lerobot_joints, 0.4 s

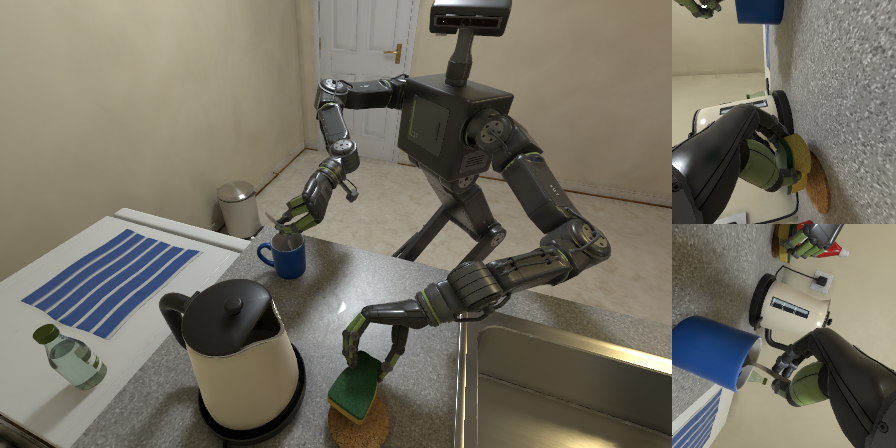R joints 98 -8 -104 70 -152 45 -168, 626 196 143, 90 -15 -41, 17 99 0, 5, tips 15 35 124, 24 54 126, 6 57 125, -10 42 57, -22 42 52. L joints 28 68 -18 84 86 -41 -80, 584 503 51, 65 37 -66, -53 85 -4, 35, tips 14 -17 125, 21 -68 126, 4 -66 126, -13 -59 122, -27 -60 109. Torso joints 405. Camera 738 718 559, -33 -71 -62, -91 42 0
{"right_j1.pos": 97.9, "right_j2.pos": -7.9, "right_j3.pos": -103.7, "right_j4.pos": 70.4, "right_j5.pos": -151.7, "right_j6.pos": 45.3, "right_j7.pos": -167.9, "right_grip.pos": 6, "right_thumb_x.pos": 15.0, "right_thumb_y.pos": 35.2, "right_thumb_z.pos": 124.3, "right_index_x.pos": 24.2, "right_index_y.pos": 54.5, "right_index_z.pos": 125.7, "right_middle_x.pos": 6.2, "right_middle_y.pos": 56.7, "right_middle_z.pos": 125.1, "right_ring_x.pos": -10.3, "right_ring_y.pos": 42.3, "right_ring_z.pos": 56.9, "right_little_x.pos": -21.9, "right_little_y.pos": 41.7, "right_little_z.pos": 51.6, "left_j1.pos": 28.3, "left_j2.pos": 67.5, "left_j3.pos": -18.3, "left_j4.pos": 84.0, "left_j5.pos": 85.9, "left_j6.pos": -41.1, "left_j7.pos": -79.8, "left_grip.pos": 37, "left_thumb_x.pos": 14.4, "left_thumb_y.pos": -16.9, "left_thumb_z.pos": 125.4, "left_index_x.pos": 21.4, "left_index_y.pos": -67.6, "left_index_z.pos": 125.7, "left_middle_x.pos": 3.7, "left_middle_y.pos": -66.4, "left_middle_z.pos": 125.9, "left_ring_x.pos": -12.6, "left_ring_y.pos": -58.6, "left_ring_z.pos": 121.5, "left_little_x.pos": -27.5, "left_little_y.pos": -60.2, "left_little_z.pos": 109.2, "t1.pos": 404.9}

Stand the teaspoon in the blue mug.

{"right_j1.pos": 91.9, "right_j2.pos": -7.8, "right_j3.pos": -101.4, "right_j4.pos": 69.8, "right_j5.pos": -157.7, "right_j6.pos": 46.1, "right_j7.pos": -168.7, "right_grip.pos": 0, "right_thumb_x.pos": 16.2, "right_thumb_y.pos": 44.6, "right_thumb_z.pos": 121.6, "right_index_x.pos": 22.9, "right_index_y.pos": 49.2, "right_index_z.pos": 123.8, "right_middle_x.pos": 5.9, "right_middle_y.pos": 53.1, "right_middle_z.pos": 123.4, "right_ring_x.pos": -10.4, "right_ring_y.pos": 42.6, "right_ring_z.pos": 56.9, "right_little_x.pos": -21.5, "right_little_y.pos": 41.7, "right_little_z.pos": 51.4, "left_j1.pos": 31.7, "left_j2.pos": 64.1, "left_j3.pos": -21.7, "left_j4.pos": 76.6, "left_j5.pos": 81.0, "left_j6.pos": -36.9, "left_j7.pos": -78.5, "left_grip.pos": 21, "left_thumb_x.pos": 15.0, "left_thumb_y.pos": -25.7, "left_thumb_z.pos": 124.6, "left_index_x.pos": 21.1, "left_index_y.pos": -63.2, "left_index_z.pos": 124.8, "left_middle_x.pos": 3.9, "left_middle_y.pos": -62.6, "left_middle_z.pos": 124.7, "left_ring_x.pos": -12.6, "left_ring_y.pos": -58.7, "left_ring_z.pos": 121.5, "left_little_x.pos": -27.0, "left_little_y.pos": -61.0, "left_little_z.pos": 109.2, "t1.pos": 406.4}
